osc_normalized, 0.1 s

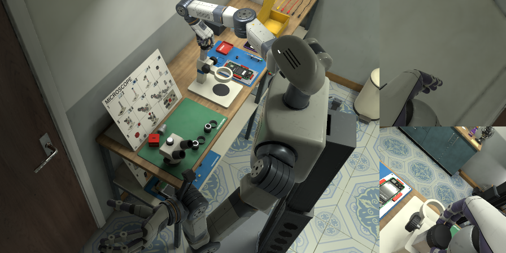R 461 -609 1068, 0 0 -100, -98 18 0, 32, tips 14 22 124, 24 70 125, 6 69 125, -10 43 56, -22 42 51. L 416 523 1480, 95 27 17, 32 -88 -35, 96, tips 15 12 123, 21 -106 124, 4 -106 125, -13 -107 122, -28 -104 102. Base. Camera 187 784 2241, 14 -59 -79, -96 -27 4

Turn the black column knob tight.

[0.000, 0.000, 0.000, 0.000, 0.000, 0.000, 0.64, 0.002, -0.021, 0.006, 0.000, 0.008, 0.003, 0.001, 0.011, 0.006, 0.000, 0.000, 0.000, 0.000, 0.000, 0.000, 0.000, 0.000, 0.000, 0.000, 0.000, 0.000, -1.00, 0.000, 0.000, 0.000, 0.000, 0.000, 0.000, 0.000, 0.000, 0.000, 0.000, 0.000, 0.000, 0.000, 0.000, 0.000, 0.000, 0.000, 0.000]
